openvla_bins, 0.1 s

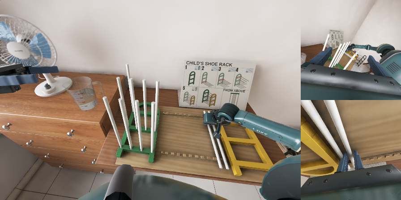R 327 132 676, 5 39 92, -99 -8 9, 17. L -301 -75 338, 97 -11 23, 25 41 -88, 110. Base. Camera 582, 0 -74 -67

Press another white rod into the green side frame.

128 128 128 128 128 128 40 128 128 128 128 128 128 255 128 128 128
